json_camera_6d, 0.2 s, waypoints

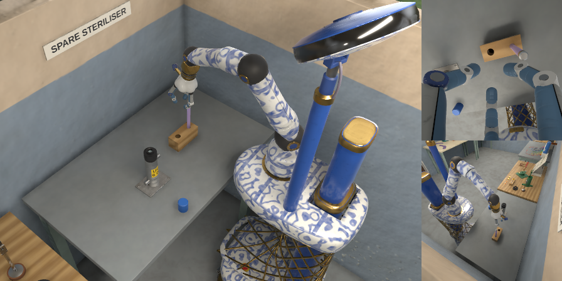R -120 -165 1776, -21 59 78, 97 5 22, 39, tips 0 -27 147, 24 13 147, -24 14 147. Base. Camera 1462, 4 -68 -73
{"arm": {"position": [-0.120, -0.165, 1.776], "rotation": [-0.093, -0.804, 0.588, 0.973, 0.051, 0.225], "gripper": 0.039, "thumb": [0.000, -0.027, 0.147], "index": [0.024, 0.013, 0.147], "middle": [-0.024, 0.014, 0.147]}, "base": [0.000, 0.000, 0.000]}

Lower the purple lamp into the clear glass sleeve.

{"arm": {"position": [-0.103, -0.188, 1.804], "rotation": [-0.157, -0.756, 0.636, 0.983, -0.055, 0.177], "gripper": 0.039, "thumb": [0.000, -0.028, 0.147], "index": [0.024, 0.013, 0.147], "middle": [-0.024, 0.013, 0.147]}, "base": [0.000, 0.000, 0.000]}
